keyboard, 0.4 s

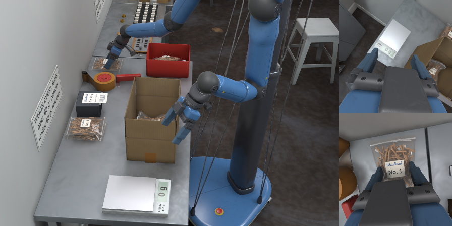R -311 1284 1957, -50 87 2, 3 0 100, 74. L 28 1010 1102, -53 82 -21, -36 0 93, 94. Base. Camera 2112, 1 64 77, 100 -2 0

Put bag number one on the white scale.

R> d1 x19
